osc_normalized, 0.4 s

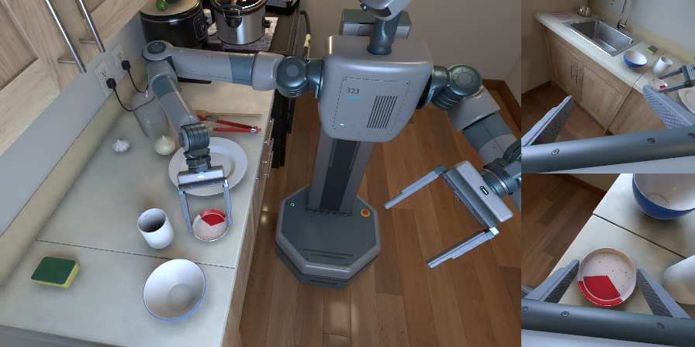R 488 -434 22, 55 20 -81, 34 -94 0, 107. L 574 49 243, 43 -75 -50, -68 -63 36, 128. Camera 940 -197 819, -64 -11 -76, -15 99 -2

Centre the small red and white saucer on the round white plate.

[-0.328, -0.102, 0.309, -0.001, 0.005, 0.123, -0.52, -0.002, 0.001, 0.001, 0.000, 0.000, 0.000, -1.00]
